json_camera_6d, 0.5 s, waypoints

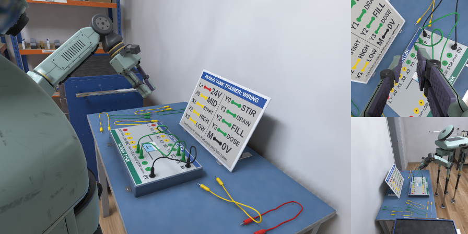R -97 -100 785, 59 76 26, -50 60 -63, 25. Base. Camera 560, 6 -90 -43
{"arm": {"position": [-0.097, -0.100, 0.785], "rotation": [0.631, -0.245, -0.736, -0.499, 0.598, -0.627], "gripper": 0.025}, "base": [0.000, 0.000, 0.000]}

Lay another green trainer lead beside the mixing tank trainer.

{"arm": {"position": [-0.097, -0.099, 0.785], "rotation": [0.631, -0.246, -0.736, -0.499, 0.599, -0.627], "gripper": 0.025}, "base": [0.020, 0.030, 0.000]}
